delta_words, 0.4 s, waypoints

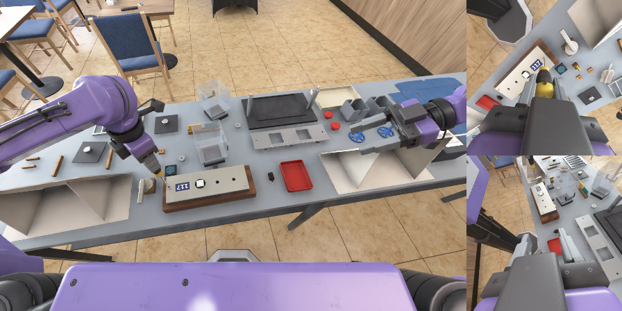R 315 359 280, -82 57 0, 0 0 100, 56. L -224 425 251, -2 100 -2, -74 0 68, 32. Base. Head 0 57. Camera 683, 0 84 54, 100 0 0

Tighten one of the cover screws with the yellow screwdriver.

R right 0 tipaway 0 L up 1 ccw 62 close 32 B500500500 E500500
